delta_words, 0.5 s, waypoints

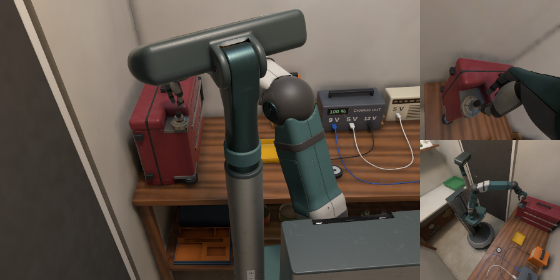R -166 590 974, 0 100 0, -57 0 83, 15, tips 15 26 124, 15 68 126, 6 44 75. Base. Camera 1643, -6 61 79, 99 10 0

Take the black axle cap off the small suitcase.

R right 2 down 36 near 2 tipaway 0t500500500i500500500m500500500 B500500500
